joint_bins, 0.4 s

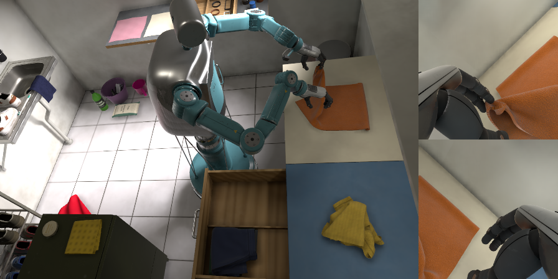R joints 73 31 -63 103 33 -88 61, 588 -133 991, 11 0 -99, 99 -4 11, 43, tips 15 18 124, 21 76 125, 4 76 125. L joints 76 27 -66 100 35 -85 60, 590 97 992, 11 -1 -99, -99 5 -11, 43, tips 15 -18 124, 21 -79 126, 4 -73 125. Torso joints 299. Base. Camera 462 -1066 2121, -24 56 -79, 97 8 -24

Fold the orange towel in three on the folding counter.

139 113 132 85 135 142 106 115 128 128 128 128 128 128 128 128 128 140 114 129 85 137 143 107 114 128 128 128 128 129 128 128 126 128 128 128 128 128
